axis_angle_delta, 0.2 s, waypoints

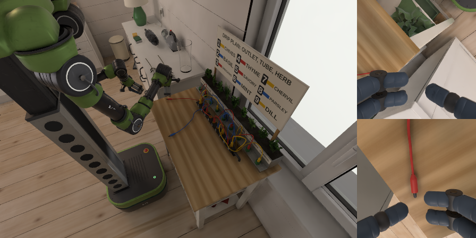R 452 133 827, -4 1 -100, -43 -90 0, 18, tips 0 -18 129, 12 17 130, -12 17 130. L 270 212 841, 44 -21 -87, -52 73 -44, 18, tips 0 18 129, 12 -17 130, -12 -17 130. Base. Camera 244 -739 1608, 18 62 -77, 92 -38 -9

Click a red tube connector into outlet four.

right position: 0.1 0.5 -0.4; rotation: 0.39 0.56 -0.73 2.7; gripper: 1.7; thumb: 0.0 0.0 0.0; index: 0.0 0.0 0.0; middle: 0.0 0.0 0.0
left position: 0.0 0.0 0.0; rotation: -0.50 -0.72 0.48 0.1; gripper: 1.8; thumb: 0.0 0.0 0.0; index: 0.0 0.0 0.0; middle: 0.0 0.0 0.0
base: 0.0 0.0 0.0
